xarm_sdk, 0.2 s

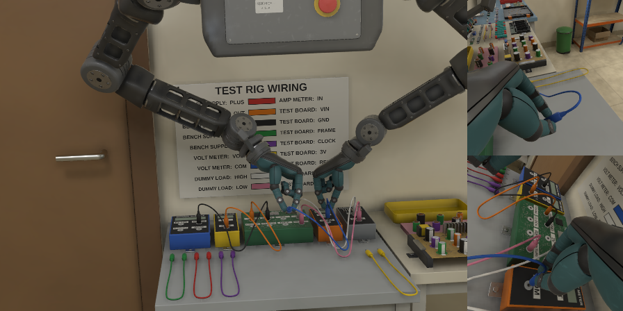R 308 -129 92, -2 3 -100, 36 93 2, 0, tips 15 38 124, 17 55 126, 6 44 64, -10 42 57. L 163 -13 138, -50 -1 -86, -1 100 0, 0, tips 15 -36 125, 16 -57 126, 7 -45 66, -10 -42 58. Base. Camera -1296 153 610, 97 -3 -23, -4 -100 -4
right.set_servo_cartesian([308.2, -129.2, 91.9, 178.8, -1.6, 159.0])
right.set_gripper_position(0)
right.move_thumb(15.1, 38.1, 124.4)
right.move_index(16.8, 55.2, 125.8)
right.move_middle(6.4, 44.4, 64.2)
right.move_ring(-9.8, 42.3, 56.7)
left.set_servo_cartesian([162.7, -13.3, 138.3, -179.9, -30.1, -179.6])
left.set_gripper_position(0)
left.move_thumb(14.8, -35.8, 124.6)
left.move_index(16.5, -56.9, 126.3)
left.move_middle(6.6, -44.7, 65.6)
left.move_ring(-9.9, -42.4, 58.3)
base.move(0.0, 0.0, 0.0)

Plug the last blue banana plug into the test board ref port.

right.set_servo_cartesian([308.6, -128.9, 90.3, 178.9, -1.6, 159.0])
right.move_thumb(16.1, 47.3, 121.6)
right.move_index(18.2, 46.3, 122.8)
right.move_middle(6.4, 44.3, 64.0)
right.move_ring(-9.7, 41.5, 57.2)
left.set_servo_cartesian([162.6, -13.7, 138.3, -179.9, -30.2, -179.6])
left.move_thumb(15.9, -45.2, 121.7)
left.move_index(17.8, -46.8, 123.1)
left.move_middle(6.6, -44.7, 65.7)
left.move_ring(-9.8, -42.4, 58.4)
